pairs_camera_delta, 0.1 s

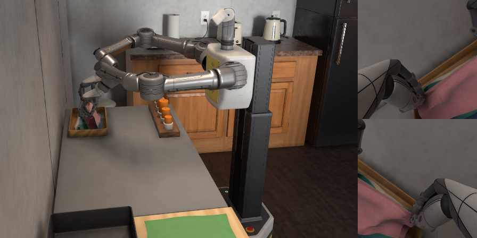R -489 -100 2208, -10 93 36, -97 -1 -23, 0, tips 17 41 134, 24 56 133, 6 55 131, -11 73 131. L -445 -26 2030, -10 93 36, 97 1 23, 0, tips 17 -44 134, 24 -54 132, 6 -54 131, -11 -73 131. Base. Camera 853, 3 -93 -38

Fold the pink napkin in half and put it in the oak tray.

R: position x=-4 y=+4 z=+1 rotation rx=+0.0 ry=+0.0 rz=+0.1 thumb thumb_x=+2 thumb_y=+7 thumb_z=-2 index index_x=-1 index_y=-5 index_z=-2 middle middle_x=+0 middle_y=-3 middle_z=-1 ring ring_x=+0 ring_y=+0 ring_z=+0 | L: position x=-4 y=+3 z=+1 rotation rx=+0.0 ry=+0.0 rz=+0.2 thumb thumb_x=+1 thumb_y=-6 thumb_z=-2 index index_x=+0 index_y=+3 index_z=-1 middle middle_x=+1 middle_y=+2 middle_z=+0 ring ring_x=+0 ring_y=+0 ring_z=+0 | base forward=+0 left=+0 turn_left=+0.0
